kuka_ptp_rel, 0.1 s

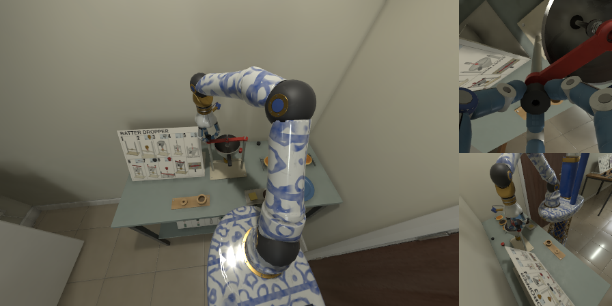R joints 20 31 49 90 -25 69 -162, 529 127 297, 2 1 -100, -96 -28 -3, 20, tips 0 -18 145, 16 9 145, -15 9 145. Torso joints 588. Base. Camera 14 135 806, 61 -13 -78, -21 -98 0

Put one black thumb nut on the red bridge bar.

PTP_REL {A1 0.04, A2 0.09, A3 -0.07, A4 0.26, A5 -0.10, A6 -0.33, A7 0.03}
GRIP(23.3)
